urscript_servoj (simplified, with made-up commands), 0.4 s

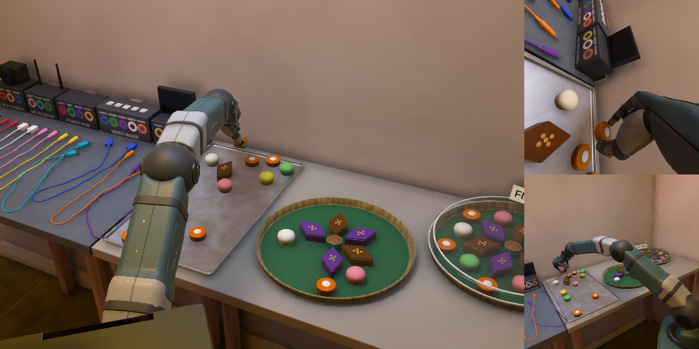R joints 23 51 52 26 -34, 795 -314 72, 15 -43 -89, 99 7 13, 18, tips 15 23 124, 15 70 125, 7 44 68. Torso joints 477. Base. Camera -579 -85 849, 82 -17 -54, -22 -97 -3
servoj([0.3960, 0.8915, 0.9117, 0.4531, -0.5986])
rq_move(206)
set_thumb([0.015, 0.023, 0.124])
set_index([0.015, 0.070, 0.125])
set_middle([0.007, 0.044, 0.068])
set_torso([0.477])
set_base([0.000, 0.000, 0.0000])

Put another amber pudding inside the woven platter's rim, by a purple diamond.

servoj([0.5086, 0.6900, 1.2488, 0.3223, -0.5979])
rq_move(246)
set_thumb([0.015, 0.028, 0.124])
set_index([0.015, 0.065, 0.124])
set_middle([0.007, 0.044, 0.069])
set_base([0.000, 0.000, 0.0003])
